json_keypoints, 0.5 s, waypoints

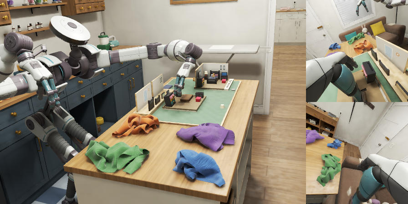R 524 -605 299, 1 1 -100, 93 -36 1, 119, tips 21 -14 152, 30 130 154, 6 130 155. L 783 180 112, -20 -5 -98, -14 99 -2, 110, tips 21 10 153, 33 -121 155, 9 -121 154. Base. Camera 1431 -1428 670, -43 83 -34, 90 44 -7
{"right": {"points": [522.8, -606.0, 419.5, 459.0, -580.3, 299.0, 588.7, -630.1, 299.9], "thumb": [21.3, -13.6, 151.9], "index": [29.9, 129.6, 153.6], "middle": [5.8, 130.3, 154.5]}, "left": {"points": [806.9, 186.2, 229.9, 774.5, 244.7, 110.8, 792.1, 115.7, 113.9], "thumb": [21.0, 9.7, 152.7], "index": [33.5, -121.2, 154.9], "middle": [9.0, -120.7, 154.5]}, "base": [0.0, 0.0, 0.000]}

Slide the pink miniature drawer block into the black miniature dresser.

{"right": {"points": [522.3, -605.8, 419.6, 458.7, -580.2, 299.1, 588.6, -629.5, 300.1], "thumb": [21.2, -13.5, 151.9], "middle": [5.7, 130.2, 154.5]}, "left": {"points": [769.1, 183.9, 238.3, 732.7, 203.9, 115.4, 791.6, 125.0, 124.9], "thumb": [21.1, -3.6, 153.2], "index": [33.5, -100.5, 154.8], "middle": [9.0, -100.2, 154.6]}, "base": [0.0, -0.5, 0.000]}
